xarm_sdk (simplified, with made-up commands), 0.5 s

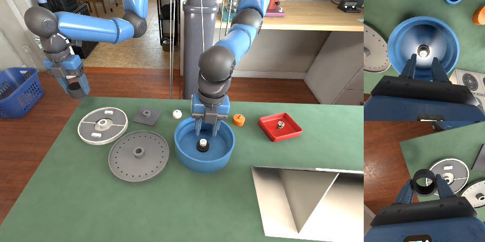R 405 -442 119, 0 0 -100, 0 100 0, 58. L 550 16 95, 0 0 -100, 0 100 0, 40. Base. Camera 915 -42 524, -68 -3 -73, -5 100 1
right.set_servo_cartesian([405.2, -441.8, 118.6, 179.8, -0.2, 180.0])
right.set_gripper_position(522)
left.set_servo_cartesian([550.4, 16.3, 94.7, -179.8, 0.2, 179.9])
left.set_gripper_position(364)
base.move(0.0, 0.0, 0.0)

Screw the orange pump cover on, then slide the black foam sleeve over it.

right.set_servo_cartesian([405.4, -441.6, 118.6, 179.8, -0.1, 180.0])
right.set_gripper_position(451)
left.set_servo_cartesian([476.3, 97.6, 102.5, -179.9, 0.0, 179.9])
left.set_gripper_position(537)
